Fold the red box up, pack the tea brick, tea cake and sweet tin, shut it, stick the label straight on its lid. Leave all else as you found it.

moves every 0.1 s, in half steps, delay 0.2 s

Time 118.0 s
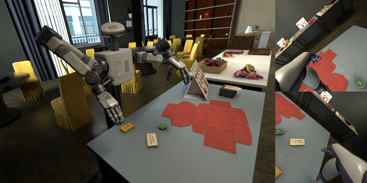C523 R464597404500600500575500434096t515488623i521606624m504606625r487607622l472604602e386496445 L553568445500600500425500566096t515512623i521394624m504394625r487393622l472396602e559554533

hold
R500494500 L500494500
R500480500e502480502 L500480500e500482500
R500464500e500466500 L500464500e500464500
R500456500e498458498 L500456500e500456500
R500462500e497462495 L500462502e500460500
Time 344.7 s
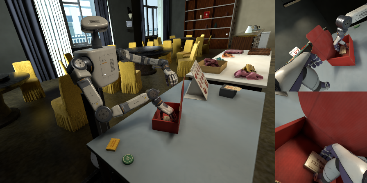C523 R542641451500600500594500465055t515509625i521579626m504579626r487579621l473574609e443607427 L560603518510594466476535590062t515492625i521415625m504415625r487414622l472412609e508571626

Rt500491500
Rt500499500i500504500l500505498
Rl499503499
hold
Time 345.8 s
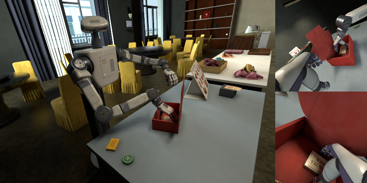C523 R542641451500600500594500465088t515495624i521598626m504598626r487599621l472599605e443607427 L560603518510594466476535590062t515492625i521415625m504415625r487414622l472412609e508571626

R500416500e527472485
R500416500
R495420493
R471450468500504502500
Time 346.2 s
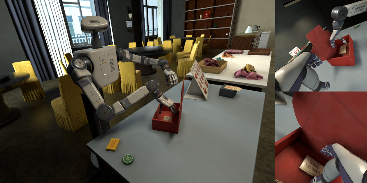C523 R542625451500600500594500465088t515495624i521598626m504598626r487599621l472599605e447603425 L560603518510594466476535590062t515492625i521415625m504415625r487414622l472412609e508571626

R445480435500508502500
R429498420500510500500
R428500416500512500500
R429500418500512500500e424500450
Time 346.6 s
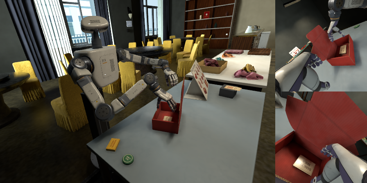C523 R536614445500600500593500463088t515495624i521598626m504598626r487599621l472599605e446600419 L560603518510594466476535590062t515492625i521415625m504415625r487414622l472412609e508571626

R431500421500510500500e421494451
R429498418500510502500
R427498418502510502500
R429498418502512500500
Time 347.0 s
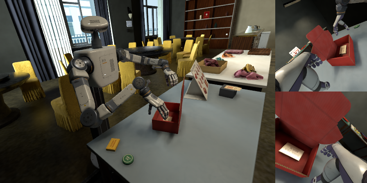C523 R521613427501600500589499455088t515495624i521598626m504598626r487599621l472599605e429601409 L560603518510594466476535590062t515492625i521415625m504415625r487414622l472412609e508571626

R429500420500512500500
R431500421500510502500
R431504421500510502500
R433512423500510500500
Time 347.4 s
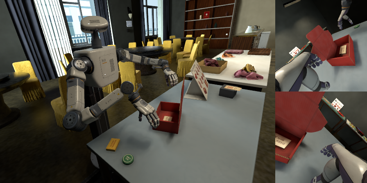C523 R506613410500600501585500448088t515495624i521598626m504598626r487599621l472599605e411598401 L560603518510594466476535590062t515492625i521415625m504415625r487414622l472412609e508571626

R434524425500510500500
R438534428500510500500e415464489
R439540430498510500500e420464494
R441542432498508500500
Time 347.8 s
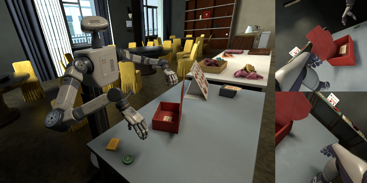C523 R491616393500600501582500442088t515495624i521598626m504598626r487599621l472599605e392593397 L560603518510594466476535590062t515492625i521415625m504415625r487414622l472412609e508571626

R446542439500508500500
R466526461
hold
hold
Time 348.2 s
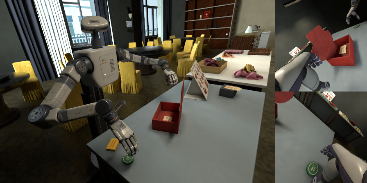C523 R479624379500600500578500437088t515495624i521598626m504598626r487599621l472599605e377585396 L560603518510594466476535590062t515492625i521415625m504415625r487414622l472412609e508571626

hold
hold
hold
R502538500t500512500i500489500m500489500r500488500l501490504
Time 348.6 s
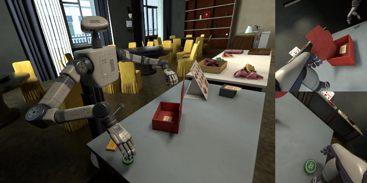C523 R477626377500600500577500436088t515495624i521598626m504598626r487599621l472599605e375585396 L560603518510594466476535590062t515492625i521415625m504415625r487414622l472412609e508571626

R504574501
R504584501t500511500i500489500m500489500r500488500l501489503
R502564500t500511500i500489500m500488500r500488500l500488501
R500538500t500511500i500489500m500488500r500488500l500490500
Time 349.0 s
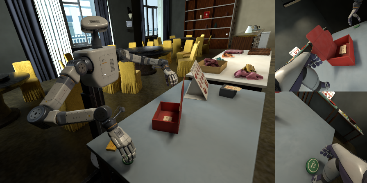C523 R478631377500600500577500436076t515502625i521592626m504593626r487592622l472593608e376588399 L560603518510594466476535590062t515492625i521415625m504415625r487414622l472412609e508571626

Rt500510500i500490500m500493500r500495500l499493499
Rt500501500i500501500m500503500l500501499
Rt501507499i500499499m501503499
Rt501512499i499496499m501500499l500503500
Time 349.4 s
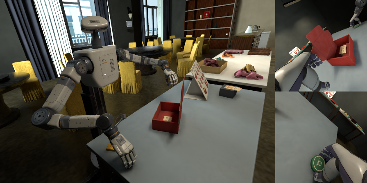C523 R478642377500600500577500436052t515512625i521580626m504579626r487577622l473578609e376592401 L560603518510594466476535590062t515492625i521415625m504415625r487414622l472412609e508571626

Rt501511499i499494499
Rt501513498i499489499m500494499r500496500l500496500
Ri500488499m500493499
Rl500496500
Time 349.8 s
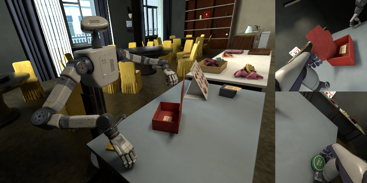C523 R478642377500600500577500436052t515515624i521582625m504581625r487578621l473581609e376592401 L560603518510594466476535590062t515492625i521415625m504415625r487414622l472412609e508571626

Rt501513498
Rt501514498m500496499
hold
R500494500
R500464500
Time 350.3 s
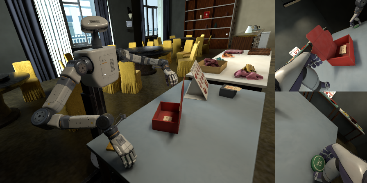C523 R478642377500600500577500436051t515514624i521581625m504579625r487574622l473576609e376592401 L560603518510594466476535590062t515492625i521415625m504415625r487414622l472412609e508571626

R500428500
R502410500
R503408505
R513414519500498502500
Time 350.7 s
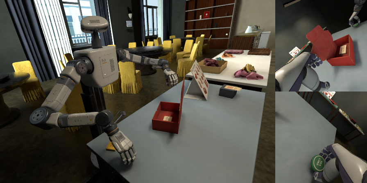C523 R478635377500600500577500436051t515514624i521581625m504579625r487574622l473576609e376589399 L560603518510594466476535590062t515492625i521415625m504415625r487414622l472412609e508571626

R528422536500496500500
R545444555502494500500
R554466571502492500500
R563484580500490500500
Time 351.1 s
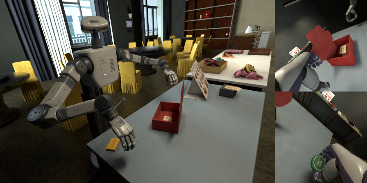C523 R481616381500600500578500437051t515514624i521581625m504579625r487574622l473576609e380585395 L560603518510594466476535590062t515492625i521415625m504415625r487414622l472412609e508571626

R564494585500490500500
R566498585500492500500
R566500585500492500500
R566500585500490500500
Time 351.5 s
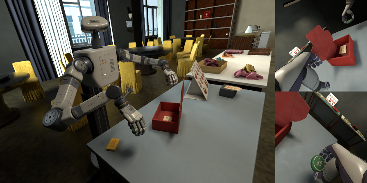C523 R493612397500600500582500442051t515514624i521581625m504579625r487574622l473576609e396592396 L560603518510594467476535590062t515492625i521415625m504415625r487414622l472412609e508571626

R564500585500490500500
R566500587500490500500
R566500585500492500500
R564500585500492500500
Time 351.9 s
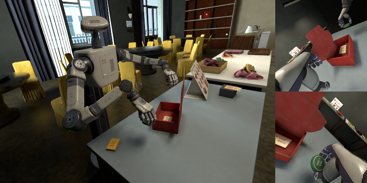C523 R506611413500600500585500447051t515514624i521581625m504579625r487574622l473576609e415599402 L560603518510594467476535590062t515492625i521415625m504415625r487414622l472412609e508571626

R564500585500490500500e580502541
R564500585500490498500e576498542
R564500583500492498500e573496546
R564500585502492500500
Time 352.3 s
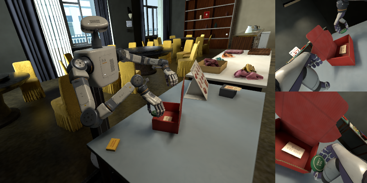C523 R521612434499600500589501454051t515514624i521581625m504579625r487574622l473576609e433601411 L560603518510594467476535590062t515492625i521415625m504415625r487414622l472412609e508571626

R564498585500492500500
R564500585500490498500e569472537
R562502582500490498500e563466534
R556518571500492498500e549482543
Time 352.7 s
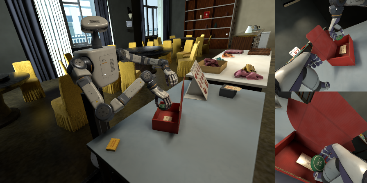C523 R535612452499600500591501459051t515514624i521581625m504579625r487574622l473576609e449600422 L560603518510594467476535590062t515492625i521415625m504415625r487414622l472412609e508571626

R546538561500494498500e530500546
R528558538
R511572516
R502580500
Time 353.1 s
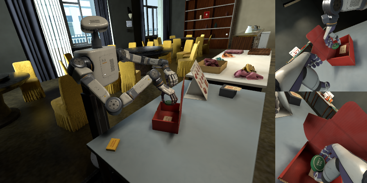C523 R547615468500600500594500465051t515514624i521581625m504579625r487574622l473576609e460596431 L560603518510594467476535590062t515492625i521415625m504415625r487414622l472412609e508571626

R498580498
R498566500
R498550500
R500536500
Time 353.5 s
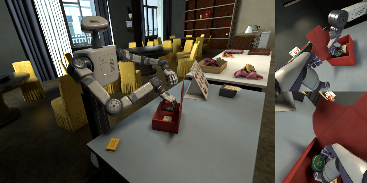C523 R549631470500600500594500465051t515514624i521581625m504579625r487574622l473576609e457601434 L560603518510594466476535590062t515492625i521415625m504415625r487414622l472412609e508571626

R500528500
R500516500
hold
hold
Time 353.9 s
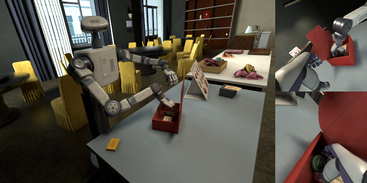C523 R549640470500600500594500465051t515514624i521581625m504579625r487574621l473576609e454604435 L560603518510594466476535590062t515492625i521415625m504415625r487414622l472412609e508571626

hold
Rt500507500i500495500m500498500
Rt499500500i500499500m500499500
Rt500498500i500502500m500502500r500502500l500502500
Rt500496500i500504500m500504500r500505500l500505500
Rt501490500i500511500m500511500r500514500l500513500
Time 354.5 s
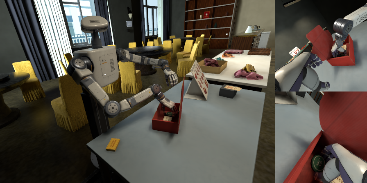C523 R549641470500600500594500465052t515513624i521581625m504579625r487574621l473576609e454604435 L560603518510594466476535590062t515492625i521415625m504415625r487414622l472412609e508571626

Rt500483500i500516500m500517500r500520501l500518497
Rt500487500i500512500r500518500
hold
hold
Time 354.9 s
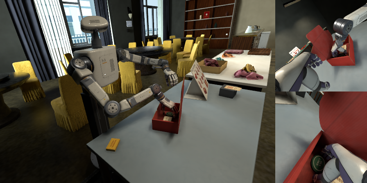C523 R549641470500600500594500465074t515503625i522593626m504590625r487588622l473590609e454604435 L560603518510594466476535590062t515492625i521415625m504415625r487414622l472412609e508571626

hold
hold
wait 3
R500482500e508490491
R500450500
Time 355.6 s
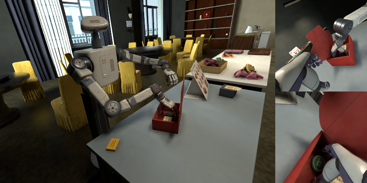C523 R549641470500600500594500465088t515495624i522598626m504598625r487598622l473596606e454604435 L560603518510594466476535590062t515492625i521415625m504415625r487414622l472412609e508571626

R500424498
R500416500
R500414500500500502500
R500416500
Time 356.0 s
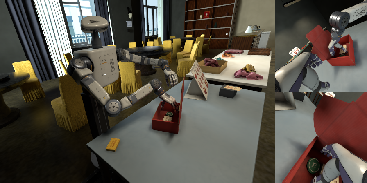C523 R549629469501600500594499465088t515495624i522598626m504598625r487598622l473596606e456601433 L560603518510594466476535590062t515492625i521415625m504415625r487414622l472412609e508571626

R480434486500498500500
R444468461500496500500e466502451
R415494440500496502500e435516431
R406500434502496502500e421518431
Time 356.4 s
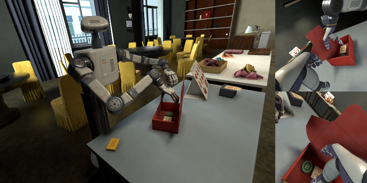C523 R546614468501600500594499466088t515495624i522598626m504598625r487598622l473596606e460596432 L560603518510594466476535590062t515492625i521415625m504415625r487414622l472412609e508571626

R408500437502496500500e416516434
R410500437500496500500
R408500437500494502500
R406500434
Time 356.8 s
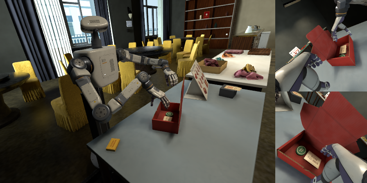C523 R526614454501600501595500469088t515495624i522598626m504598625r487598622l473596606e444599417 L560603518510594466476535590062t515492625i521415625m504415625r487414622l472412609e508571626

R406500434500496502500
R408500437500496502500
R410500437500496502500
R410500437500494500500e373452451
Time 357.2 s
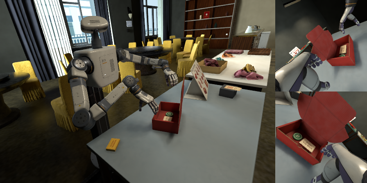C523 R507613440500600500596500472088t515495624i522598626m504598625r487598622l473596606e423599405 L560603518510594466476535590062t515492625i521415625m504415625r487414622l472412609e508571626

R408500437e366434454
R410504437502496502500
R412512437502496502500
R415520440500496500500
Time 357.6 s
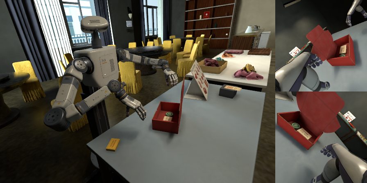C523 R490613429501600500597499475088t515495624i522598626m504598625r487598622l473596606e397590394 L560603518510594466476535590062t515492625i521415625m504415625r487414622l472412609e508571626

R419528443500496500500
R421536443
R424540446500496500500
R428542448
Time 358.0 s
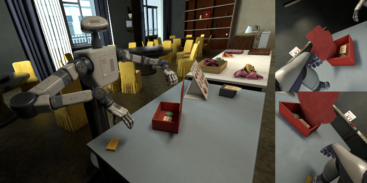C523 R469618414500600500598500478088t515495624i522598626m504598625r487598622l473596606e370564389 L559603518510594466476535590062t515492625i521415625m504415625r487414622l472412609e508571626

R442532461500496500500
R469514480
hold
hold
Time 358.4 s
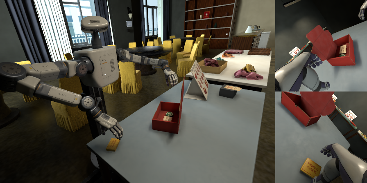C523 R456626405500600500598500481088t515495624i522598626m504598625r487598622l473596606e367530389 L560603518510594466476535590062t515492625i521415625m504415625r487414622l472412609e508571626

hold
R500538502t500512500i499489500m500488500r500488500l500480503
R499574504
R497580504500498500500t500511500i500489500m500488500r500488500l500489502
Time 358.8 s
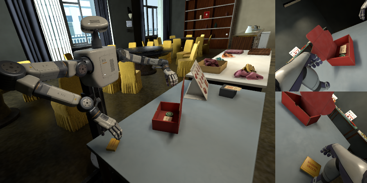C523 R455626405500600500598500481087t515496624i522598626m504598625r487598622l473596606e367529389 L560603518510594466476535590062t515492625i521415625m504415625r487414622l472412609e508571626

R498564502t500510500i500490500m500488500r500488500l500496500
R500536502t500511500i500489500m500488500r500488500
Rt500510500i500490500m500495500r500495500
Rt500501500i500501500m500501500l500501500
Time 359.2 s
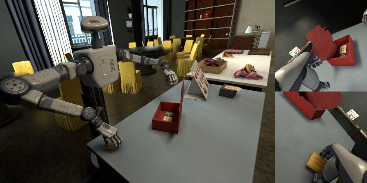C523 R455641405500600500598500482055t515511625i521582626m504581625r487580622l473578609e365546389 L560603518510594467476535590062t515492625i521415625m504415625r487414622l472412609e508571626

Rt501508499i500500499m500500499r500499500
Rt501513498i500497499m500498499
Ri500495499m500497499
Rt500514498i500491499m500493499r500497499l500497500
